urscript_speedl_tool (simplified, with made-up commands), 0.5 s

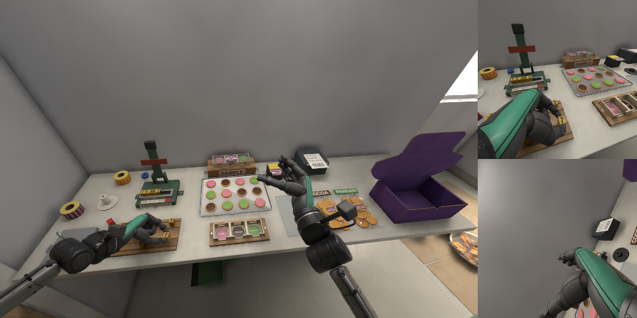R 95 320 359, -76 -17 63, 63 9 77, 96, tips 15 -12 123, 21 106 124, 4 106 125, -13 107 122, -28 104 102. L -231 539 289, 59 80 9, 14 1 -99, 5, tips 15 -31 124, 16 -59 125, 6 -44 68, -10 -40 60, -21 -40 55. Base. Camera 595, 0 63 78, 100 -1 0

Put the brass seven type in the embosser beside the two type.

right: speedl(in_tool([0.000, 0.000, 0.000, 0.00, 0.00, 0.00]), a=5)
right: rq_move(0)
right: set_thumb([0.000, 0.000, 0.000])
right: set_index([0.000, 0.000, 0.000])
right: set_middle([0.000, 0.000, 0.000])
right: set_ring([0.000, 0.000, 0.000])
right: set_little([0.000, 0.000, 0.000])
left: speedl(in_tool([-0.004, -0.163, -0.062, 0.00, 0.00, 0.00]), a=5)
left: rq_move(255)
left: set_thumb([0.000, 0.000, 0.000])
left: set_index([0.000, 0.000, 0.000])
left: set_middle([0.000, 0.000, -0.006])
left: set_ring([0.000, -0.001, -0.003])
left: set_little([-0.002, -0.003, -0.007])
set_base([0.000, 0.000, 0.000])
